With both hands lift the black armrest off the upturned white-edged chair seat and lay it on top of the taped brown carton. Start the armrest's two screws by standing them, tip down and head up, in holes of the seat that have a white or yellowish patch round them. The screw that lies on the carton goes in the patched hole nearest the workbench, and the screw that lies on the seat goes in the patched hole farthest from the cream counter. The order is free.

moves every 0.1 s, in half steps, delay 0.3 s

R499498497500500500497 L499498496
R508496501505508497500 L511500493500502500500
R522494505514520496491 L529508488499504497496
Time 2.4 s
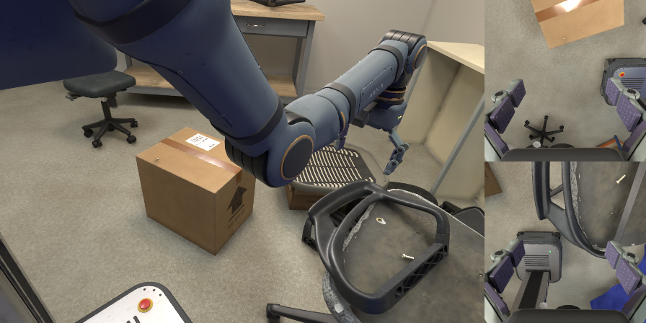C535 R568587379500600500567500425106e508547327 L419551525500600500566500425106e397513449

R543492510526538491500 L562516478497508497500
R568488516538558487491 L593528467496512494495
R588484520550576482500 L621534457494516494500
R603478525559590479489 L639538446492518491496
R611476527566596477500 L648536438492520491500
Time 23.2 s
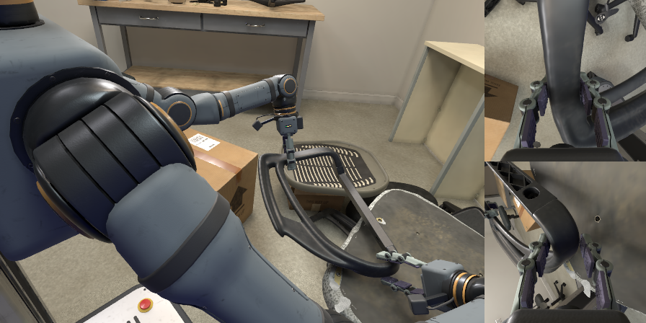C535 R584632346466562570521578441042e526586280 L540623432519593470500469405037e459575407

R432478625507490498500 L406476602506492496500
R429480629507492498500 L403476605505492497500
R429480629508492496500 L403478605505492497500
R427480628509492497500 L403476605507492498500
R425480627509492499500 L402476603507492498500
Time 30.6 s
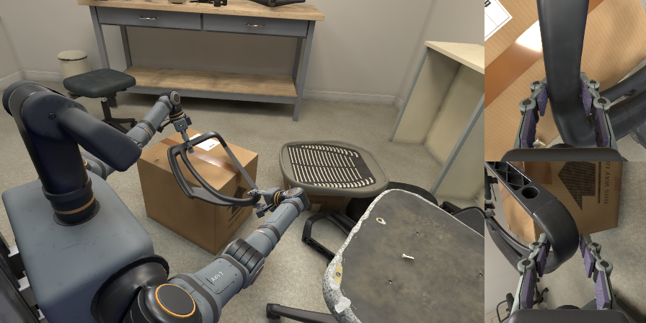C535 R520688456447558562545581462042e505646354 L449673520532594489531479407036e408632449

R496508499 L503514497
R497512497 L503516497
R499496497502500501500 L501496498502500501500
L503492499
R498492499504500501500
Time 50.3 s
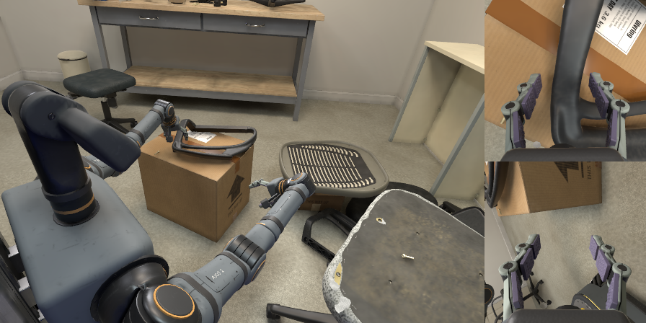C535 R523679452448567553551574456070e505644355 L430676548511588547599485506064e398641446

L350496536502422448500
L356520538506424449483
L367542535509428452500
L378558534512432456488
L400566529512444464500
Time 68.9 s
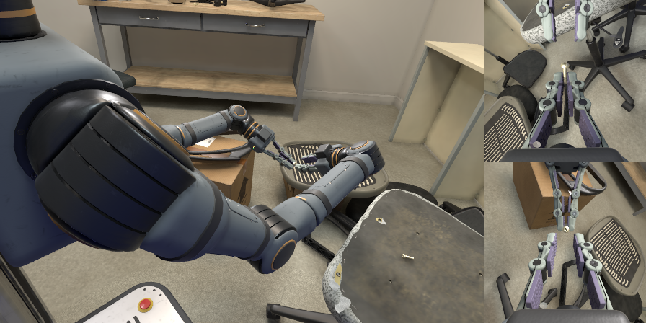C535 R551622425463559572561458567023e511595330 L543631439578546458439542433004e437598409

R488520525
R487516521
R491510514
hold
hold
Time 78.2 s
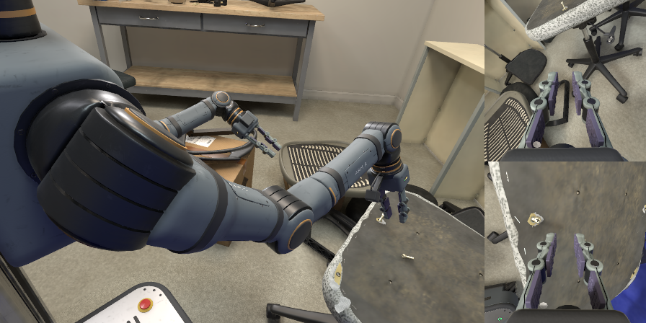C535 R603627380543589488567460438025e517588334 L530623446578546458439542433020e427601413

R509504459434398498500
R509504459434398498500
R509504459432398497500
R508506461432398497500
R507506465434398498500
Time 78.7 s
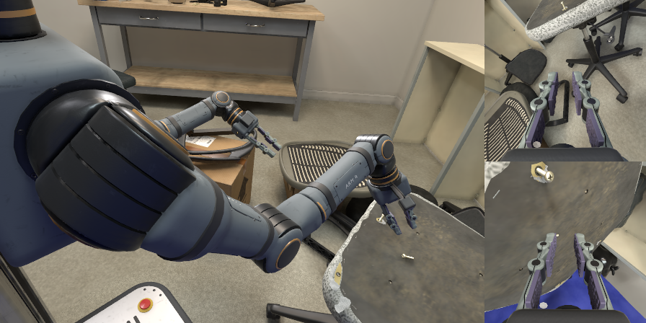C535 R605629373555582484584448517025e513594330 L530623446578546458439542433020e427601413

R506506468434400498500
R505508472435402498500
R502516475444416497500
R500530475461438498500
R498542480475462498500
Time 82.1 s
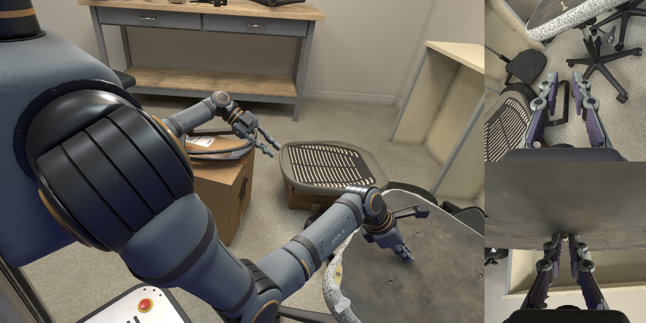C535 R606643362568573500509492599010e504607311 L530623446578546458439542433020e427601413

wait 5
R503478497
R502460494502502501500
R492446491510516501500
R479446487525534502500
R464456482542558501500
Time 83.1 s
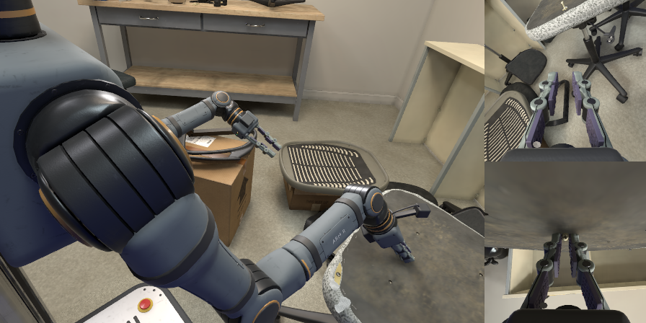C535 R606640362569573500509492599010e504607310 L530623446578546458439542433020e427601413

R452468480554576501500
R444478478563588501500
R440484477566594502500
R438484476566596502500
R436486475568598503500
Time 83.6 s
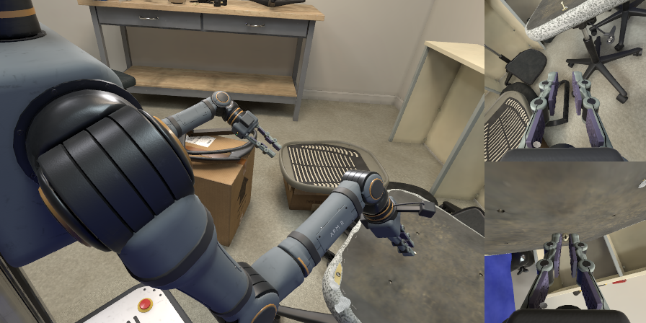C535 R599632359567574495544466583010e502608310 L530623446578546458439542433020e427601413

R436486477568598503500
R436488477568598503500
R436488477568596503500
R436486477568596503500
R434486477568596503500
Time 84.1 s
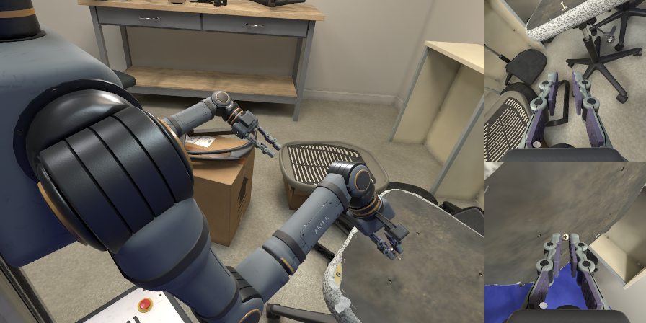C535 R589630355561579489578443526010e497610309 L530623446578546458439542433020e427601413

R435486479570598504500
R435488479570598506500
R435488479570596506500
R438486478568596505500
R440488479568596503500
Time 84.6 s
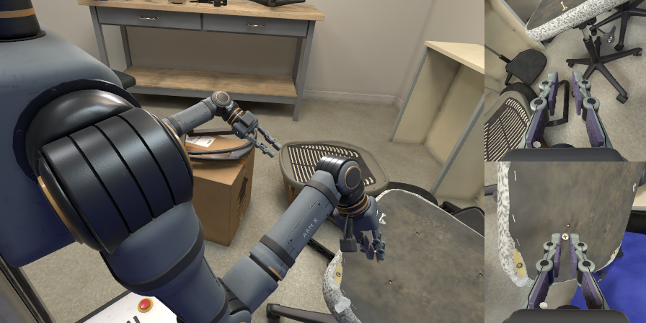C535 R575627350552585492566454441010e492612304 L530623446578546458439542433020e427601413

R445492482566594502500
R450500484562586503500
R457514488547566503500
R461530492530542503500
R472540495516522501500
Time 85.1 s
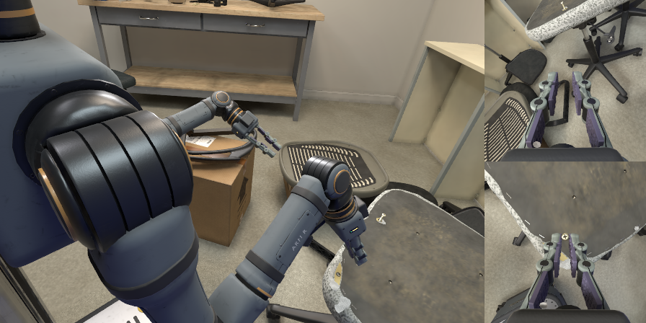C535 R564625347548588500514493401010e487613294 L529623446578546458439542433020e427601413

R482542498
R489530501
hold
hold
hold
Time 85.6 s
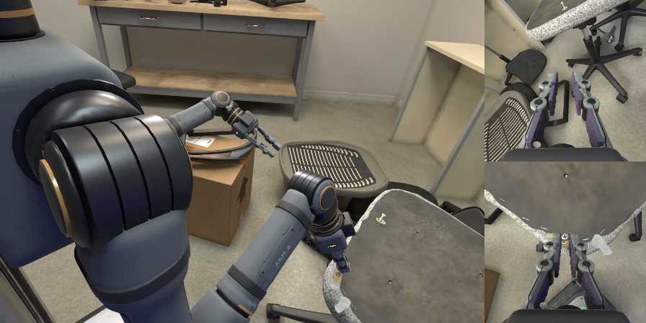C535 R559631346547588503495506400010e480614291 L530623446578546458439542433020e427601413

hold
R498500499
R497504501502500501500
R497508503504502499500
R497508503506502500500
R496508501
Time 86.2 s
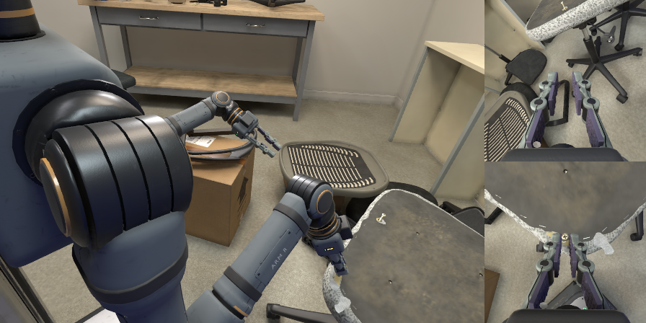C535 R558633346547588504495507400010e478614291 L530623446578546458439542433020e427601413

R496508501
R498508499
R499506502
R500504500
hold
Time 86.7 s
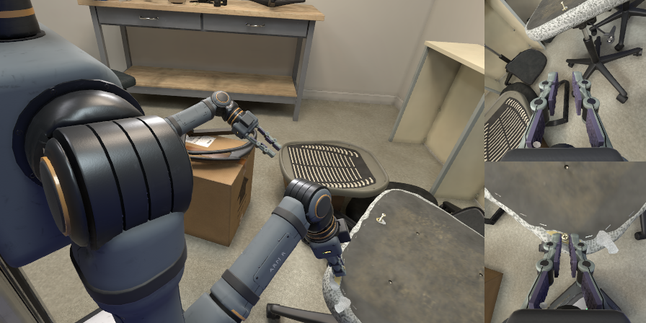C535 R558635347547588505494509401010e477614289 L530623446578546458439542433020e427601413

R499502497
R499502497
R499504497
R500506500
R498508499
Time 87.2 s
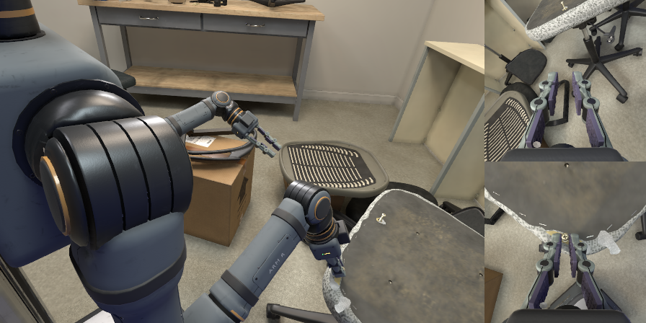C535 R558636347547588505494509401010e477614289 L530623446578546458439542433020e427601413

R500498500
hold
hold
hold
hold
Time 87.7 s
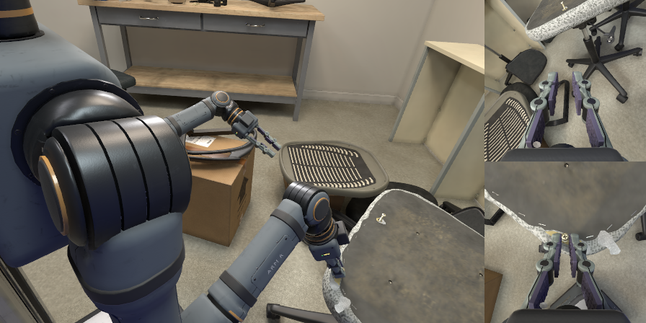C535 R558636347548588505494509401010e477614289 L529623446578546458439542433020e427601413

hold
R499498497500500500515
hold
hold
hold
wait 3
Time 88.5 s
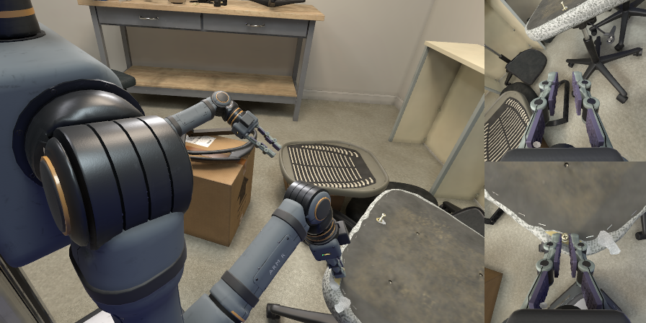C535 R558636347547588505494509401010e477614289 L530623446578546458439542433020e427601413

hold
hold
R498488499
R497470497
R499450497
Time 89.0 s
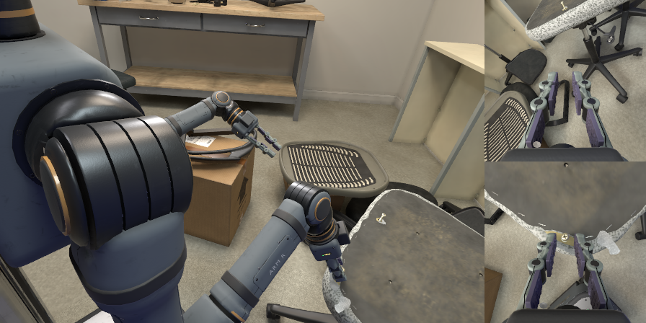C535 R558636346547588505494509401025e477614289 L530623446578546458439542433020e427601413

R504434499
R527428509
R557430520
R582436533
R595442537
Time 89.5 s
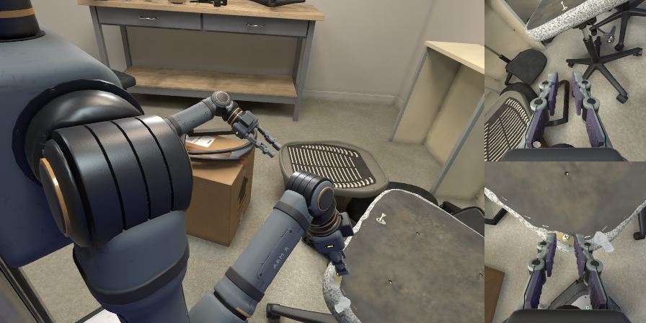C535 R559627347547588506494510401025e482614290 L529623446578546458439542433020e427601413

R586450534
R567460526
R543472518
hold
hold
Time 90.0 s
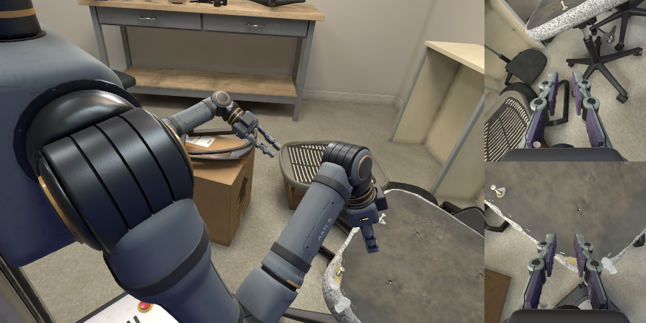C535 R574618353547588505494509401025e499610297 L530623446578546458439542433020e427601413

hold
hold
hold
hold
hold
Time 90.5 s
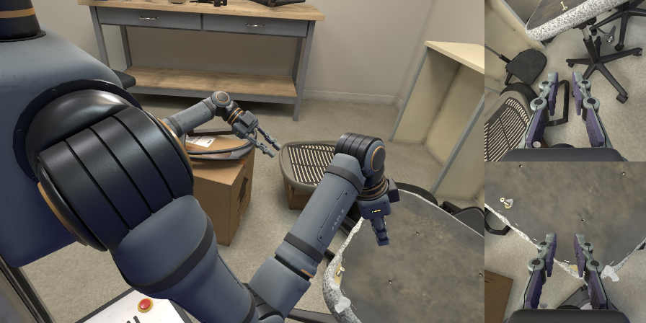C535 R578615354547588505494509401025e504608301 L530623446578546458439542433020e427601413

hold
hold
hold
hold
hold
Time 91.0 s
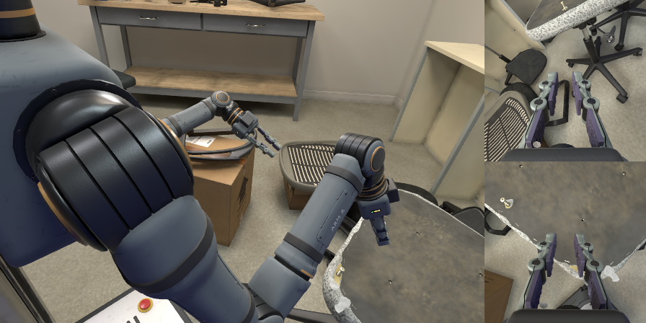C535 R578615354547588505494509401025e504608301 L530623446578546458439542433020e427601413

done
